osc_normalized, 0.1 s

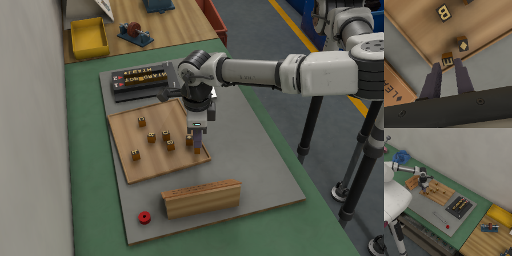R 641 95 65, 0 -1 -100, -28 -96 1, 22. Base. Camera 822 780 772, -17 -71 -68, -96 26 -3

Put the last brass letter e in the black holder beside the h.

[0.012, -0.002, -0.019, 0.000, 0.000, 0.000, 0.60, 0.000, 0.000, 0.000]
